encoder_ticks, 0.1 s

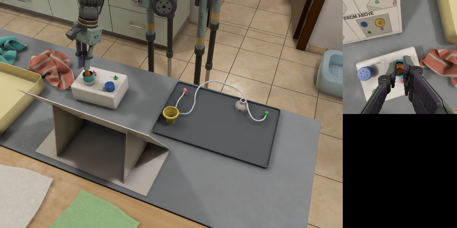R joints 69 104 -67 112 -84 96 57, 707 -91 164, 31 -8 -95, -19 -98 2, 12. Torso joints 571. Camera 1402 550 938, -60 -26 -76, -41 91 2
2831,3231,1287,3325,1088,3143,2692,12,571

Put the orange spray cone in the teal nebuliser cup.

2832,3229,1284,3327,1086,3140,2694,0,571
